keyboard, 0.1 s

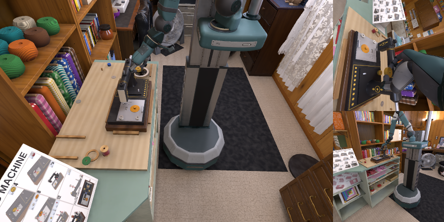R -125 529 717, -26 94 21, -68 -2 -73, 13, tips 17 27 107, 17 65 108, 7 45 63. Base. Camera 1606, 2 75 66, 100 -2 0

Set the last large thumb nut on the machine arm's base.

> d5 f21 s3 q1 x13
